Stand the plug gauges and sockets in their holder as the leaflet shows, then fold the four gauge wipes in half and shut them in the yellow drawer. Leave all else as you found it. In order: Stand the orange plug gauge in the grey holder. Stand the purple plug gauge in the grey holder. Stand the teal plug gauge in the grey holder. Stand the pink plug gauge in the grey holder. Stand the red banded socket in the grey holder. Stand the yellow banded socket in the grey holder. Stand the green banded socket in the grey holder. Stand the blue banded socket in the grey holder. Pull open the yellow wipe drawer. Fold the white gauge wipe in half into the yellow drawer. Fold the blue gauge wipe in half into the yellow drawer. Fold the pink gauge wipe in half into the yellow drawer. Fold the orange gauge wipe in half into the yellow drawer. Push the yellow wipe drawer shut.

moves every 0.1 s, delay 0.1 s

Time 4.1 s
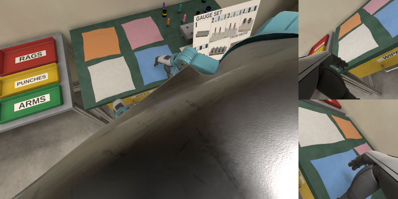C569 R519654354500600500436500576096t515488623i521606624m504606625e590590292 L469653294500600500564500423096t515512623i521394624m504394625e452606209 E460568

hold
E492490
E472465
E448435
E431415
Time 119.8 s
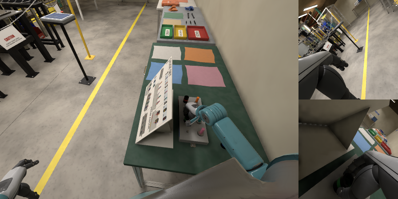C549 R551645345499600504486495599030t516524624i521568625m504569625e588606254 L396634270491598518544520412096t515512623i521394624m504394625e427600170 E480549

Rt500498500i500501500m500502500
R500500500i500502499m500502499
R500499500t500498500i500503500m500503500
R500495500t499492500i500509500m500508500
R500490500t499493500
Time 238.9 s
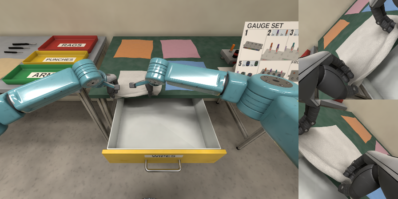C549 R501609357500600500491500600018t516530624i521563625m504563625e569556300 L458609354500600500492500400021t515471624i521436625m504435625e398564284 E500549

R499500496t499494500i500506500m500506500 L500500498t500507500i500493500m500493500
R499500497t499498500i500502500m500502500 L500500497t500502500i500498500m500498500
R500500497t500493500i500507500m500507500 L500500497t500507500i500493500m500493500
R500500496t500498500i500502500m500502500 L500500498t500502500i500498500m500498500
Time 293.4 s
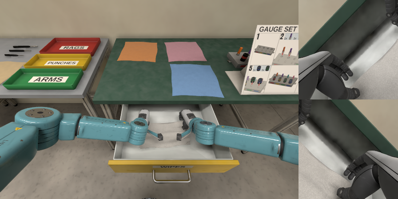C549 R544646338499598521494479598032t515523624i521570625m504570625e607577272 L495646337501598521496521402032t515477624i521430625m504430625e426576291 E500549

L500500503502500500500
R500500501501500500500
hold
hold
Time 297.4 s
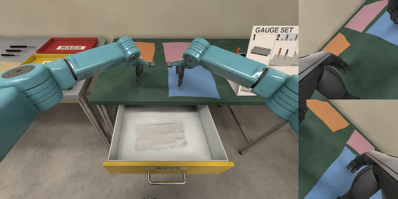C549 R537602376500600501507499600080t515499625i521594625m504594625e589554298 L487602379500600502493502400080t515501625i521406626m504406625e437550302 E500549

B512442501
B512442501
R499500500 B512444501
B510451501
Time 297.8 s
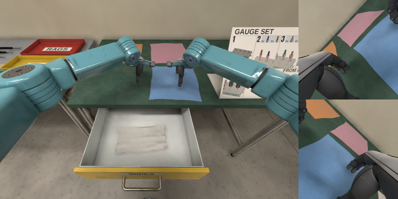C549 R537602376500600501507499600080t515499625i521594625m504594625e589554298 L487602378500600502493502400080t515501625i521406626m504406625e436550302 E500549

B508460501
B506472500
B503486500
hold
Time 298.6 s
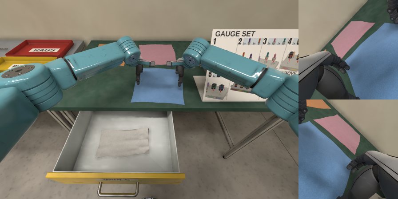C549 R537602376500600501507499600080t515499625i521594625m504594625e586554297 L487602378500600502493502400080t515501625i521406626m504406625e434550301 E500549

hold
R500501500 L500501500
R501507500 L500507501
R502514500 L500514501
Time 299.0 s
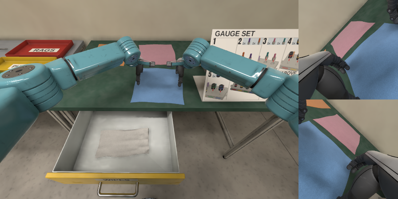C549 R537603376500600501507499600080t515499625i521594625m504594625e586554297 L487603379500600502493502400080t515501625i521406626m504406625e434551301 E500549

R502517500 L500517501
R502516500 L500516501
R502512500 L500512501
R501508500 L500508500
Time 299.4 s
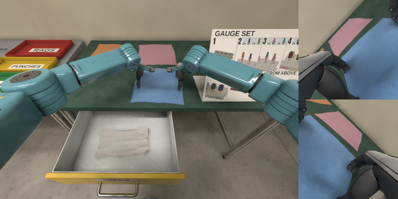C549 R538609376500600501507499600080t515499625i521594625m504594625e586558296 L487609379500600501493501400080t515501625i521406626m504406625e435554301 E500549

R500505500 L501505500
R500504500 L501504500
hold
R500502500 L500502500
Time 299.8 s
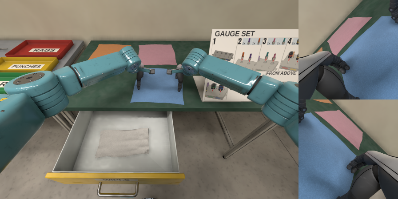C549 R538611376500600501507499600080t515499625i521594625m504594625e586558296 L487611379500600502493502400080t515501624i521406626m504406625e436555301 E500549

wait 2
R500502501t500501500i500498500m500499500 L500502501t500498500i500501500m500501500
R500502502t500508501i500494501m500497500 L500501502t501491501i500505501m500503500
R500501503t501517501i499488501m500494500 L500501503t501481501i500511501m500507500
R500501503t501527499i499483500m500491499 L500502504t502471499i500517500m500510500
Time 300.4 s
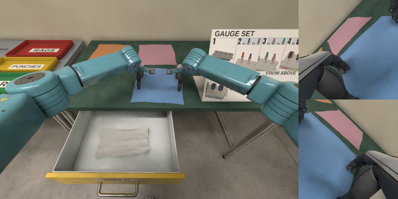C549 R538610377500600501507499600072t515503625i521588626m504592625e585558296 L488610380500600501493501400072t515497625i521411626m504409625e436554301 E500549

R501502503t502529497i499483499m500490499 L499502504t502471497i500516499m500510499
R501502504t502526496i500485498m500489499 L499503504t502473495i500514498m500510499
R501502505t499488500i501510500m500501501 L500502504t501482495i500513497m500514498
Rt498483501i501509500m500498501 L500502503t500494498i500509498m500511499
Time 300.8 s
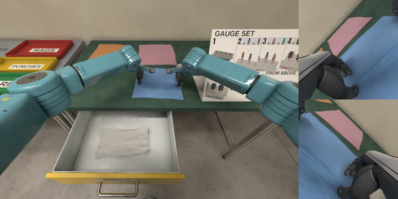C549 R538611378500600501507499600034t516527623i521572625m504581624e584558296 L487611381500600502493502400025t517466621i521429625m504423624e438554301 E500549

R501501502t498475501i501515500m500504501 L500501502t499505501i500501499m500504500
R500502502t499485500i500502500m500498500 L500500502t499512503i500495501m500499501
R500502502t499488499m501500500 L500500503t499521504i500486502m500491502
R500502502t500499500i500497500m500498500 L500501503t499514503i500494502m500497502
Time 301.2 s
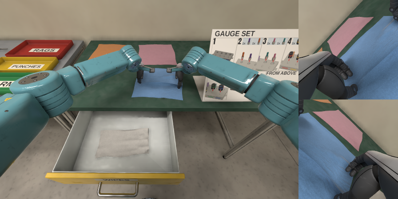C549 R538610379500600501507499600060t515507624i521583625m504581625e583558297 L488611382500600502493502400032t516473623i521427625m504426625e439554301 E500549

R500502502t501506500 L500501502t499517502i500493501m500495501
R500501502t501518499i500493499m500497499 L500502502t499511501i500500499m500499500
R501502503t502528497i499487499m500494499 L500502502t499511501i500499500m500498500
R501502504t502532494i499483497m500491498 L500502502t499506500i500502500m500502500
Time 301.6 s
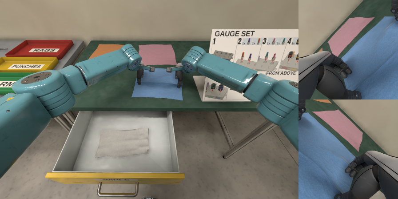C549 R538611379500600501507499600044t515518624i521575625m504578624e582558297 L488610383500600502493502400047t515484625i521423625m504422625e440554301 E500549

R501501504t502527494i500485498m500490499 L500502502t500501500i500500501m500501500
R500501503t501513497m500491499 L500502503t500492499i500503500m500502500
R500500502t500500501i500497500m500493500 L500502503t501482497i500508498m500504499
R500500503t499495503i500501501 L500502503t502473494i500514497m500507498
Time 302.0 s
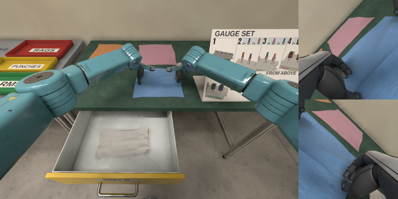C549 R538611381500600501507499600007t517541619i521561623m504566623e582558298 L488610384500600501493501400041t515481624i521426625m504425625e442554301 E500549

R500500503t499492503i500503501m500500501 L500502503t503471492i499516496m500509497
R500500503t499489503i500506502m500503502 L500501503t502480494i499512497m500508498
R500501502t499487503i500507502m500504502 L500500502t501491498i500507499m500506500
R500501502t499488503 L501500502t498521507i501490504m500498503
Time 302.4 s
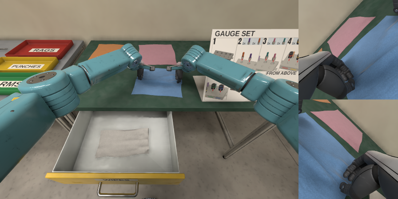C549 R538611382500600501507499600019t516533622i521567625m504568625e581558298 L488611385500600501493501400003t517455618i520440622m504434623e443554301 E500549

Rt499488502 L500500502t497526507i501488504
R501502500t499489502 Lt498522505m500496502
Rt500489502 Lt499515502i500496500
Lt499512502i500501500
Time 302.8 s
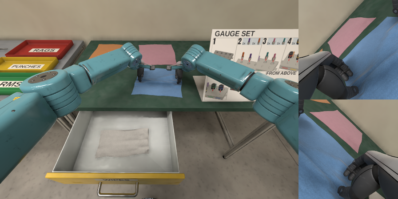C549 R538610382500600501507499600028t515526624i521569625m504569625e580557298 L488610386500600502493502400029t515473624i521429626m504431626e444554301 E500549

Rt500491501 Lt499511502
R500500500 L500500500t499510501i500501500
hold
hold
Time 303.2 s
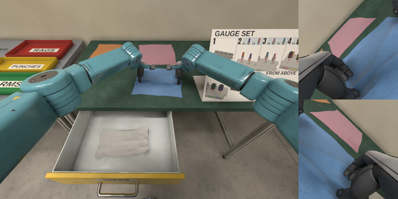C549 R538610382500600501507499600036t515519625i521569625m504569625e580557298 L488610386500600501493501400036t514481625i521431626m504431626e444553301 E500549

Rt500503500 Lt500503500
Rt500505500 Lt501500500
Rt500506500 Lt501498500
Rt500505499 Lt501497500
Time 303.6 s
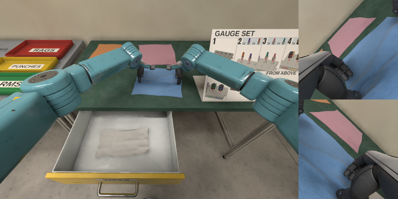C549 R538610382500600501507499600032t515522625i521569625m504569625e580557298 L488610386500600502493502400037t515483625i521431626m504431626e444553301 E500549

Lt501496500
Lt501495499
Lt501494499
Rt500499500 Lt501494499
hold
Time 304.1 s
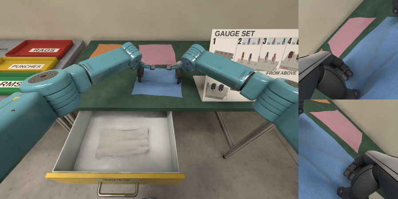C549 R538610382500600501507499600029t515525624i521569625m504569625e580557298 L488610385500600501493501400032t515478624i521431626m504431626e444553301 E500549

Lt500496500
R500499500t500499500i500501500m500501500 Lt500498500i500499500m500499500
R500496500 L500496500
R500494500t500496500i500504500m500504500 L500494500t500502500i500497500m500496500
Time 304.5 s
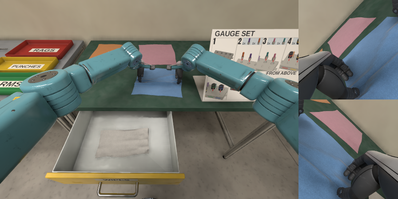C549 R538609382500600501507499600031t515524624i521570625m504570625e580557298 L488610385500600501493501400030t515475624i521430626m504430626e444553301 E500549

R500495500t500491500i500509500m500509500 L500494500t500509500i500491500m500491500
R500497499t500486500i500514500m500514500 Lt500515500i500487500m500487500
R500498499t500483500i500517500m500517500 L499498501t500518500i500484500m500484500
R500498500t500484500i500516500m500516500 L499498500t500518500i500484500m500484500
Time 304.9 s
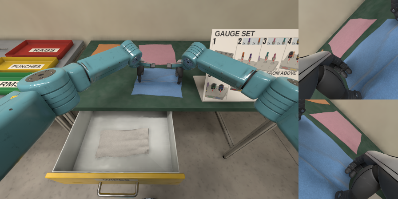C549 R539608382500600501507499600059t515510624i521584626m504584626e581556298 L488608385500600502493502400057t515489625i521417626m504417626e443553301 E500549

R499498500t500489500 L500498500
R499498499 L500498500
R499498499 L500498500
R501498499 L500498500
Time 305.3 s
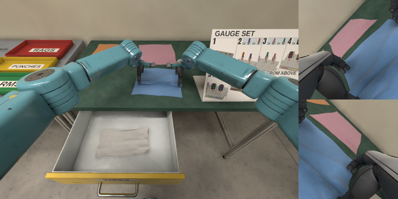C549 R538607382500600501507499600080t515499624i521594626m504594626e581556298 L488607385500600502493502400080t515501625i521406626m504406626e443552301 E500549

R500498499 L500498500
R500498499
L500499499
hold
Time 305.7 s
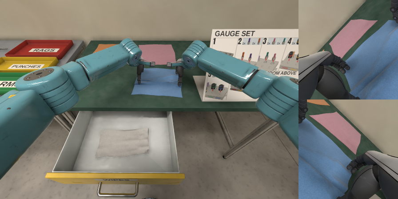C549 R538606381500600501507499600080t515499624i521594626m504594626e581556298 L488606385500600502493502400080t515501625i521406626m504406626e443552301 E500549

L500500500
hold
Rt500501500m500499500
Rt500507500i500494500m500494500 L500501499t500494500i500505500m500506500
R500501498t500512500i500489500m500488500 L500501498t500488500i500510500m500511500
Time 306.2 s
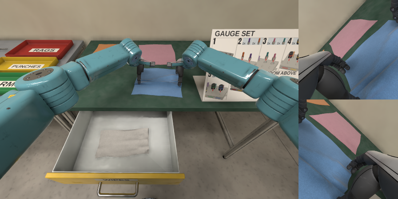C549 R538606381500600501507499600079t515500624i521594626m504594626e581556298 L488606385500600502493502400080t515501625i521406626m504406626e443552301 E500549

R500502497i500489500 L500502498t500489500i500510500m500511500
R500503497t500505500i500498500m500499500 L500502497t500496500i500501500m500501499
R500502498t500499500i500501500m500499500 L500502497t500501500i500499500m500501500
R500502498t500502500i500498500m500498500 L499502497t500501500i500499500m500501500
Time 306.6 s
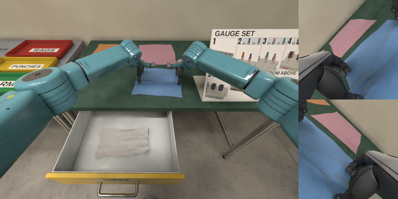C549 R538607380500600501507499600059t515510624i521584626m504585626e582556298 L488607384500600502493502400061t516491625i521414626m504415625e441553301 E500549

R500502498t500511499i500491499m500494499 L499502498t500490499i500508499m500506499
R500502498t500501500i500501500m500499500 L500502498t501478498i499515499m500508499
R500502498t500499500i500501500m501500500 L500502498t500499500i500501500m500501500
R500503497i500502500m500501500 L500502497t499504500i500499500m500500501
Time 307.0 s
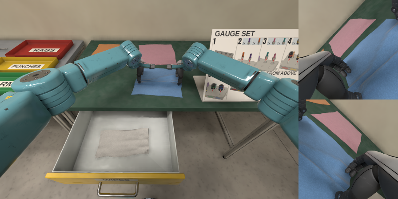C549 R538608380500600501507499600052t515515624i521582626m504581625e583557297 L488608383500600502493502400041t516478624i521424625m504422625e440553301 E500549

R500503498 L500503498499500500500t499510500i500494500m500497500
R500505499 L500504498t500506500i500498500m500498500
R500506499t500499500 L500505499
R500507499t500498500 L500505500t500502500
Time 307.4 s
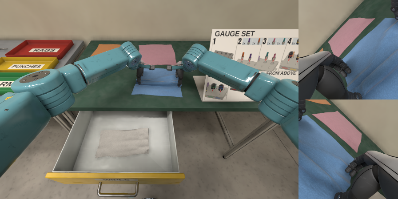C549 R538608379500600501507499600054t515513624i521582625m504582625e583558297 L487609382500600501493501400055t515488624i521419625m504419625e440554301 E500549

R500508499 L500505500
R500505500 L501504500t500499500
R500503499 L500503500
hold
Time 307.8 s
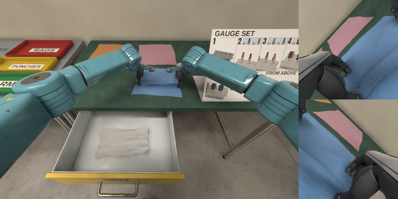C549 R538610379500600501507499600055t515512624i521582625m504582625e583558297 L488611382500600501493501400056t515489624i521418625m504418625e440555301 E500549

R500503500
hold
Rt501498501 Lt500498501
Rt501494501i500503500m500503500 L500503499t500501501i500497500m501497501
R500503498 L500503498t500502501i500496500
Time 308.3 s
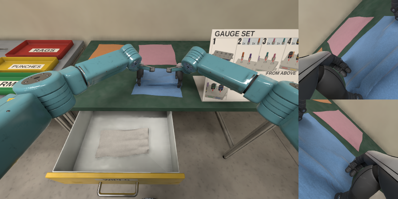C549 R538610379500600501507499600055t515512625i521582625m504582625e583558297 L488610382500600501493501400056t515489625i521418625m504418625e440555301 E500549

R500503497t501492500i500503500m500503500 L500503497t500504500i500496500m501495500
R500504495t501489500i500504500m500504500 L500504496t500507500i500496500m500493500
R499504495i500503500 L500504496t500508500i500498500
R499504495t500485499i500505500m500505500 L499504496t500514499i500496500m500492499
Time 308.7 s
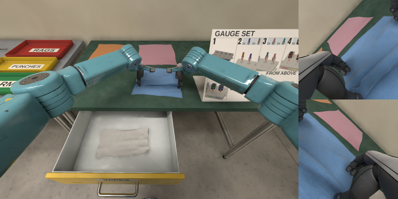C549 R538610378500600501507499600063t515509625i521587625m504587625e584559296 L488610381500600501493501400061t515488625i521413625m504412626e438555301 E500549

R500504495i500503500m500503500 L499504495i500498500m500495500
R500504495t501483498i500506500m500506500 L499504495t501518498i500494500m500492499
R500504495t501485498i500504500 L499504495i500497500m500499500
R500503495t501484497i500506500m500506500 L499503495t501517498i500494500m500496500
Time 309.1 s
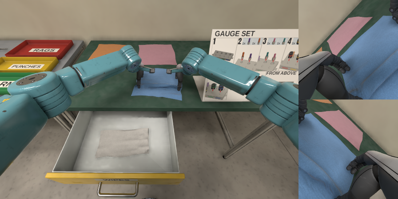C549 R538611376500600501507499600082t516496624i521593625m504593625e585559296 L487611380500600501493501400082t515503624i521408626m504404625e437555301 E500549

R500503496m501505500 L499503496i500495500
R500503496t499492498i500505500m500507500 L499503496t500509498i500493499m500496500
R500503496t499502501i500505500m500507500 L499503496t500501500i500493499m499495500
R500502496t499505502m500509500 L499503497t500497501i500493499m499495500
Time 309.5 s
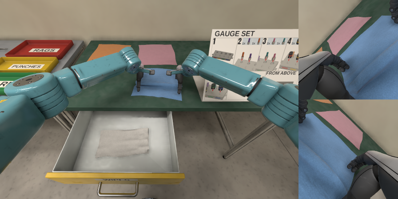C549 R538611374500600502507498600096t515485622i521600625m504599625e586560295 L487611378500600502493502400096t516514622i521400625m504398625e435556300 E500549

R500502497i500503500 L499503497i500497500m499496501
R500502497t500501501i500504499m501510500 L499503497t500499501i500498500m500494501
R500503498 L499503497
hold
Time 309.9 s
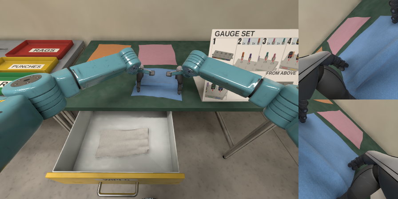C549 R538611373500600501507499600096t515490624i521603625m505609625e587560295 L487611377500600501493502400096t515511623i521395624m504394626e433556300 E500549

hold
Rm500501500
Rt500497499m500499500
Rm500498500
R500502499502500500500t500497499 L499503500501500500500t500502499
R500501498504500500500t500497499m499497500 L499502499503500500500m500498499
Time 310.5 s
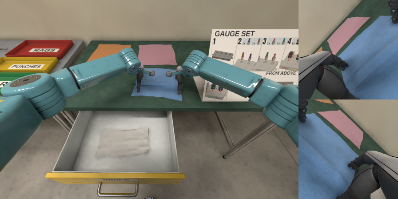C549 R538611373500600502507498600096t515490624i521603625m505609625e587560295 L487611377500600502493502400096t515511623i521395625m504392626e433556300 E500549

R500501497m499497500 L499502496503500500500m500500499
R500503495t500496499 L499503493502500500500m500502500
R500503494501500499500 L499503491m500503500e491500499
R500503494 L499504490t500503498e491499499
